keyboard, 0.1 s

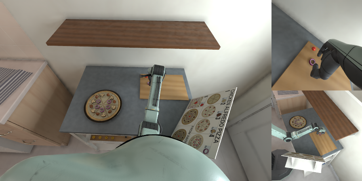R 116 725 626, 0 100 0, 4 0 100, 20, tips 22 29 129, 23 84 130, 8 53 89, -13 48 79. Base. Head 26 54. Camera 772, 0 81 59, 100 0 0

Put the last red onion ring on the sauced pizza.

> f7 w2 i1
